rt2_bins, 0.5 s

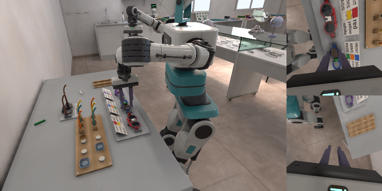R 319 -369 220, 0 0 -100, 97 -23 0, 28. L 375 113 38, 0 0 -100, 97 25 0, 36. Base. Camera 318 915 534, -4 -88 -48, -100 6 -3

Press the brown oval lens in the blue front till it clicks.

0 128 128 128 128 128 128 199 128 128 130 128 128 128 219 128 128 128
